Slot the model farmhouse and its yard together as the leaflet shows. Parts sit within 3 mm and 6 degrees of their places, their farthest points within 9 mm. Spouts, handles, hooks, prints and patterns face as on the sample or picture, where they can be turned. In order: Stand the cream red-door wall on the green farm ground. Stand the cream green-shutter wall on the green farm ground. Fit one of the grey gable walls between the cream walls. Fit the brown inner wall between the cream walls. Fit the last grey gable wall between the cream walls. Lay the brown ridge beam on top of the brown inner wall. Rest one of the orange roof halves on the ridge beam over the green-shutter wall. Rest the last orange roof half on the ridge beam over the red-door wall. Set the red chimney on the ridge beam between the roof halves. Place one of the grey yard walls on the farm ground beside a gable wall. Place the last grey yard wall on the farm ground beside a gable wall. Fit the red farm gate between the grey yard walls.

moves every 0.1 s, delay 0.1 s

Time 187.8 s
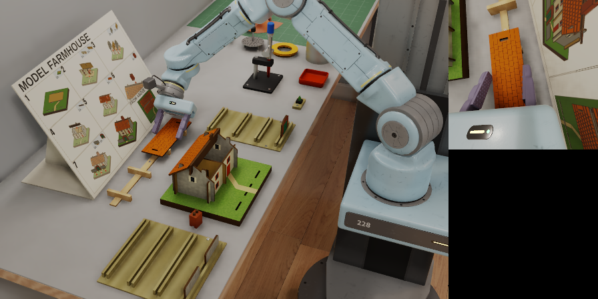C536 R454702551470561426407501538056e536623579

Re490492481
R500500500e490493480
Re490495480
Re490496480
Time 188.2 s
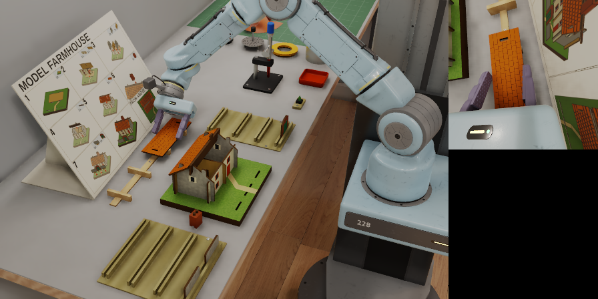C536 R454702551470561426407501538056e532620570

R500500500e490496480
Re490497481
R500500500e489499480
Re490500480
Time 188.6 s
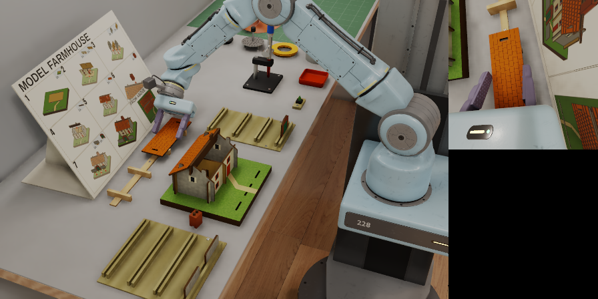C536 R454702551470561426407500538056e527619561

Re490501480
Re490501481
R500500500e490502481
Re489504480
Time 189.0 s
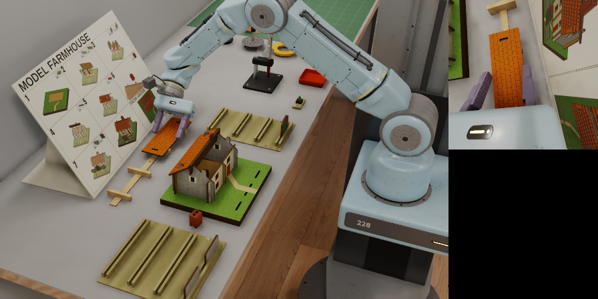C536 R454702551470561427407500538056e524619555

Re489505480
Re490506481
Re490507481
Re490508482
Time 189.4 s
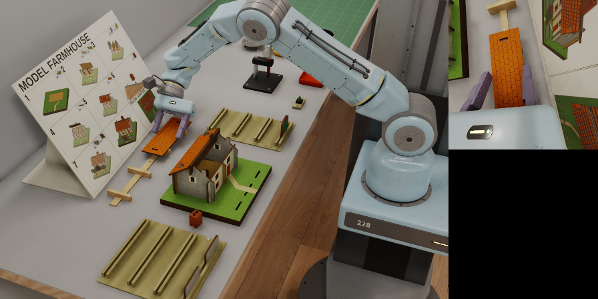C536 R454702551471561427407500538056e519622544

R499500500e490509482
Re490510482
R500500500e491510483
Re491511484
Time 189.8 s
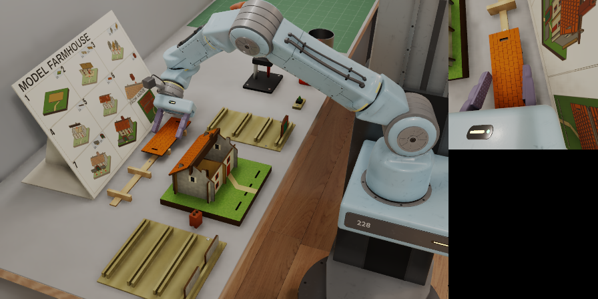C536 R454702551471561427407500537056e514626536

Re491512484
Re491513484
R500499500e492512486
R500495500e496506491
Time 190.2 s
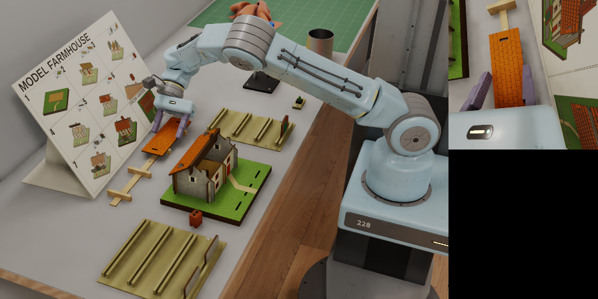C536 R454702551471561427407500537056e511631529

R500490499
R502480498500501501500
R504471496500501502500
R508463490501500504500
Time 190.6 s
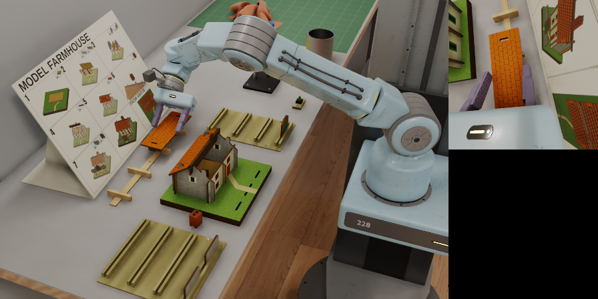C536 R455696550469561427408499538056e512629528

R512459483502499506500
R518461475504500508500
R522467471504500510500
R524471467505500511500e528471459
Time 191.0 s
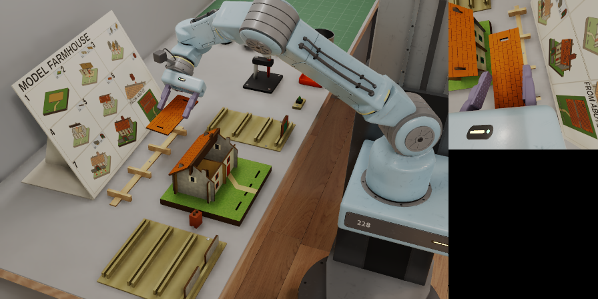C536 R461679542463561430408488538056e521615518

R525475466505500512500e530475456
R526480463505500513500
R527483463505500513500
R528487462506500513500
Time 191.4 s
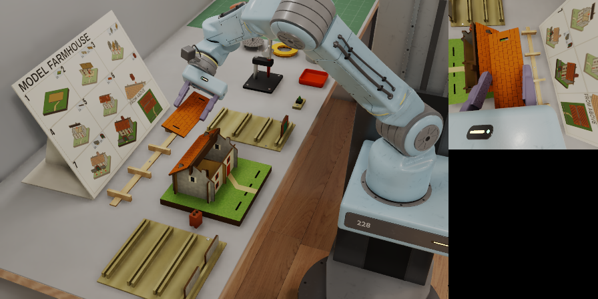C536 R474667524450557435414465536056e539600496

R527491462506500513500
R525500466505500511500
R521509471504500510500e518504467
R515516478503500508500e505511473
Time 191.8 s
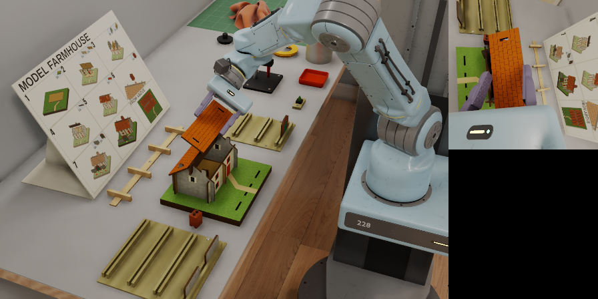C536 R486667509439551439422447533056e552597481

R508519487502500504500e495511485
R503515496
R501510498
R500506499
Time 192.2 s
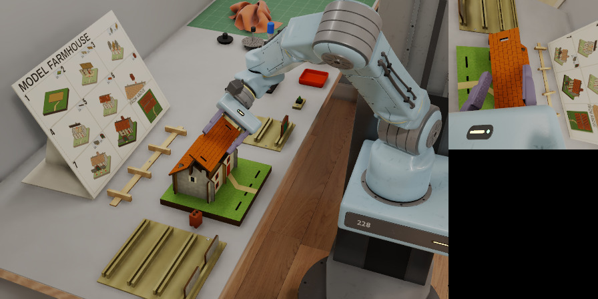C536 R488673506437550440424443532056e550601476

R500504500
hold
hold
R500504499501499500500
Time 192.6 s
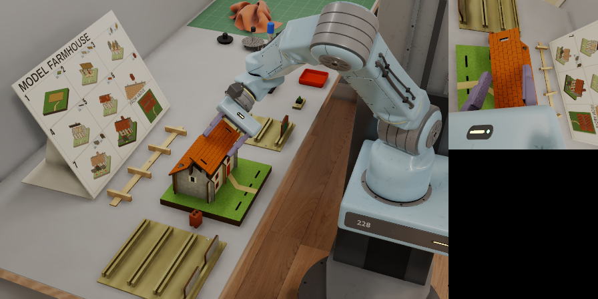C536 R488674506438550440424443532056e549601477

R501508499
R501508499
R500505500
R500503500
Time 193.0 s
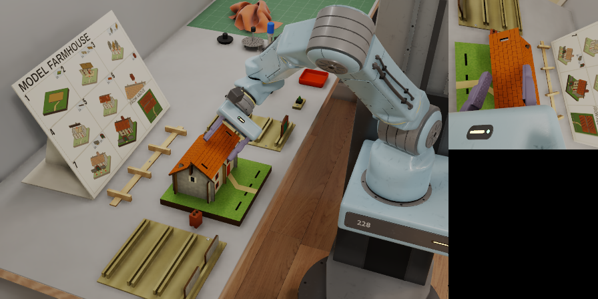C536 R488677505438551440424443531056e548603476

R500503500
hold
R500502500
R500503500501500500500
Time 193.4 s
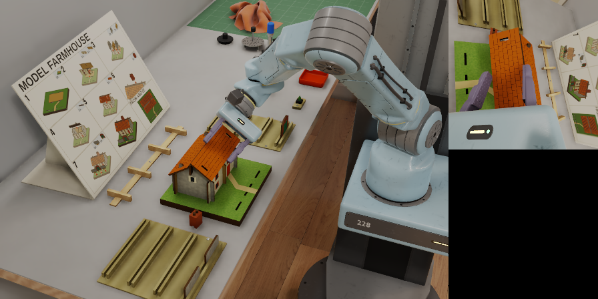C536 R488678505438550440424443531056e547603476

R500504500
R500505500
R500505500
R500504500
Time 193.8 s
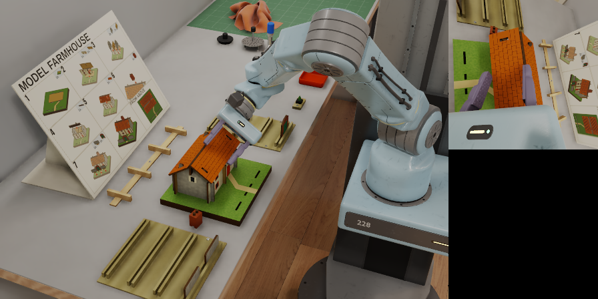C536 R488680505438550440424443531056e546604476

R500503500
hold
hold
R500502500501500500510
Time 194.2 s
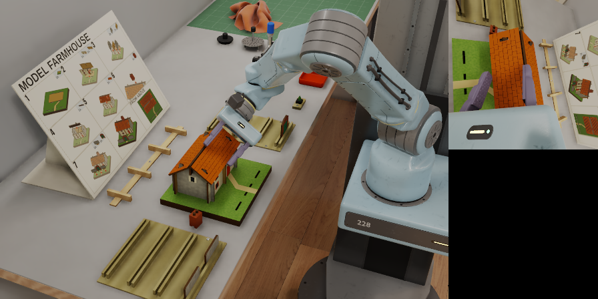C536 R488680505438550440424443531056e545604477

R500502500500500500509
R500502500500500499500
hold
R500500499
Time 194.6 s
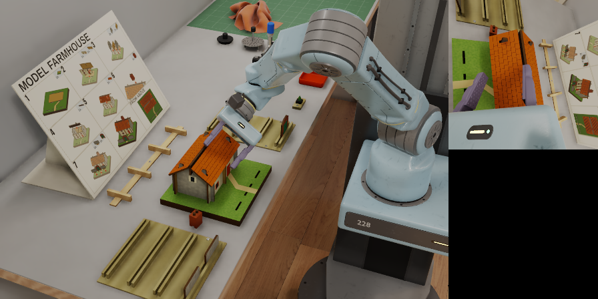C536 R489680506438550440424442531065e545604477

R501497499
R505498498
R511503496
R514507494
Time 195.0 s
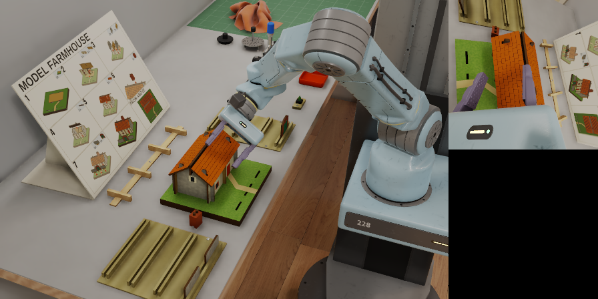C536 R490680505438551440424443531065e547604476

R513509495
R510509496
R505509498
R501508500
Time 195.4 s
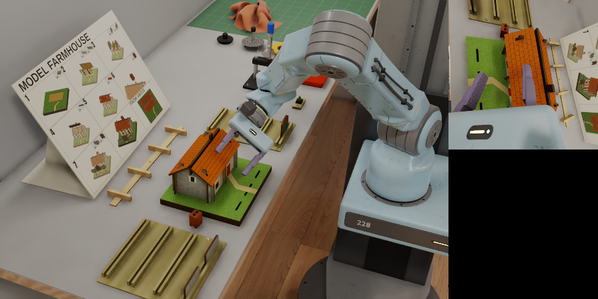C536 R495684503438551440424443531065e547605475

R499507501
R500504500
R500503499
R500501499
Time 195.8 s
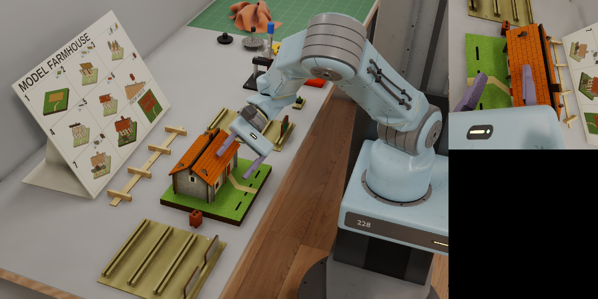C536 R495686503438550440424442531065e545606475

R500499499
R500498500
hold
hold
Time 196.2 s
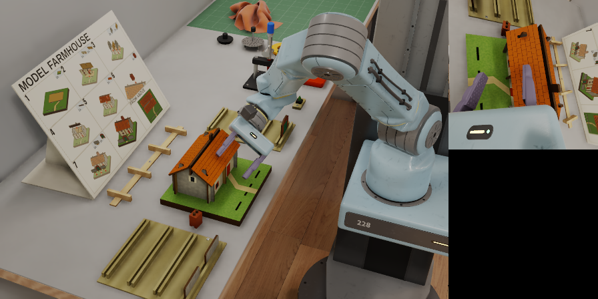C536 R495685503438551440424443531065e545605475

hold
R501495499
R502489498
R500483497502501498500e519494488
R497481495503502495500
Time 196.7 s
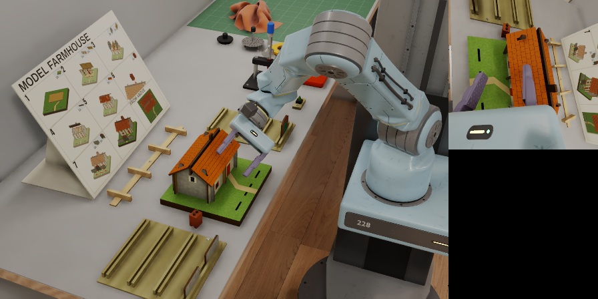C536 R496682503438551440424443531065e550603473

R495485491504504492500
R492490490505506489469
R491495487507506487500
R490498486508507486500
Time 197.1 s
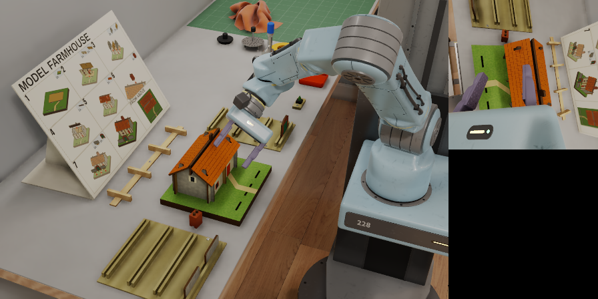C536 R493676499442564449418452532057e561604462

R490500485508507486500
R490501486508507486500
R490502486508507485500
R491503485507507485500
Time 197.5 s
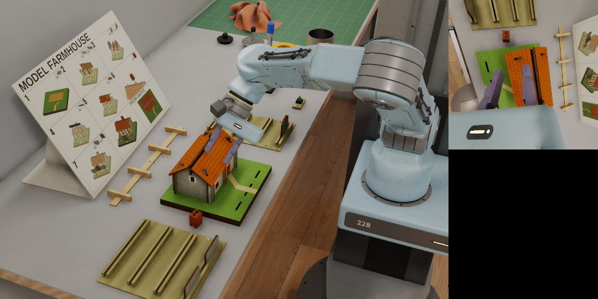C536 R489676493452579462413464535034e565609455

R491504485507507485500e499516486
R491505485508507486500
R490507485508507486500
R491509486508507485500
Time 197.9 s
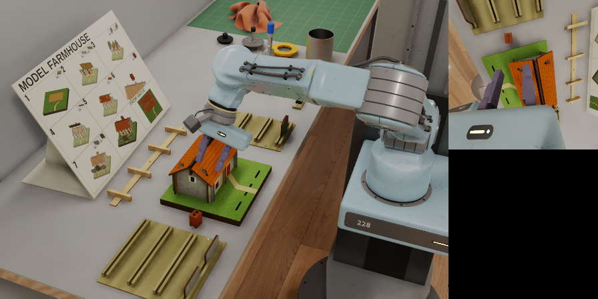C536 R485677486468592477411479541034e565616449

R491513486508507485500
R491516486508507486500
R492523486507507487500
R494528488505506489500
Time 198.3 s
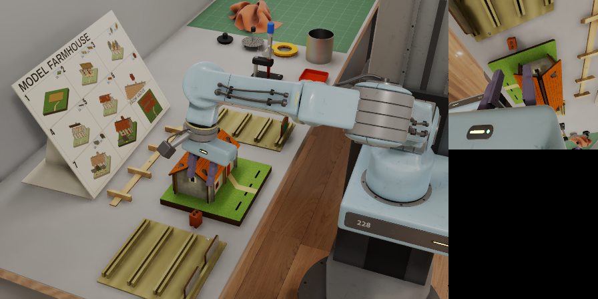C536 R481684479489599493413494550034e558625446

R496527492504504492500
R498523496502502496500e491518495
R499516498
R499510499500500500500
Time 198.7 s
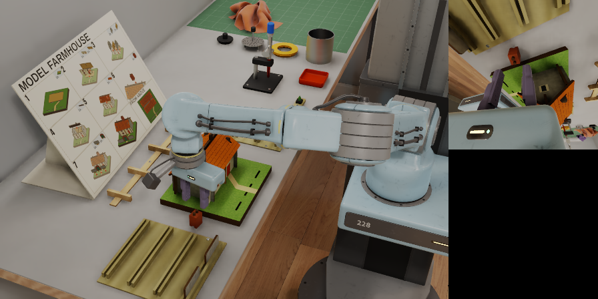C536 R480694476499600499416500554034e554631445

R500505500
R500504500
hold
hold
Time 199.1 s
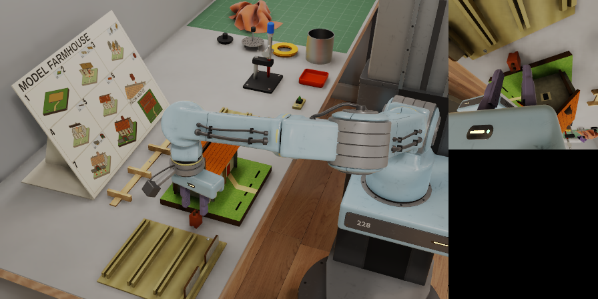C536 R480698476499600499416500554034e554633444

hold
R501504500
R501509499
R502514498
R502516498
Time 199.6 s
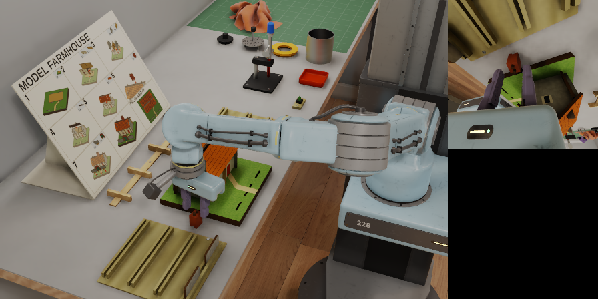C536 R480701476499600499416500554034e554635443

R502514497
R503509498
R503505499
R501502499
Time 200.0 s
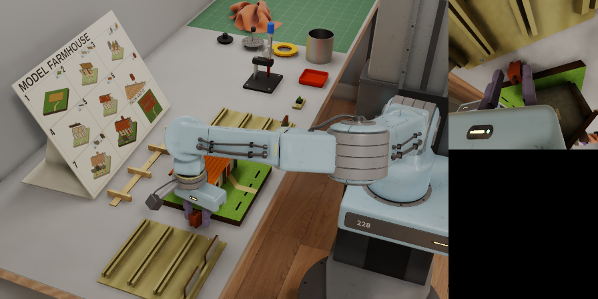C536 R481706475499600499416500554034e554637442

hold
R500500500500500500466
R500500500
hold
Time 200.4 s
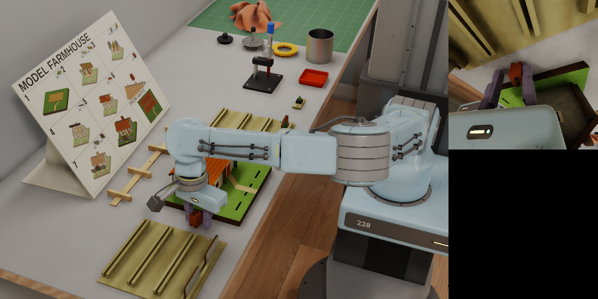C536 R481706475499600499416500554032e554637442

hold
hold
hold
hold
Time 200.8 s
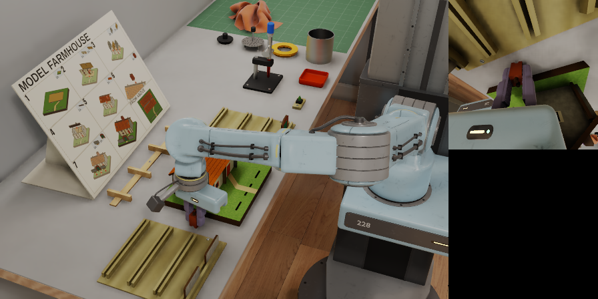C536 R481706475499600499416500554017e554637442

hold
R500493500
R500485500
R500475501e504487504
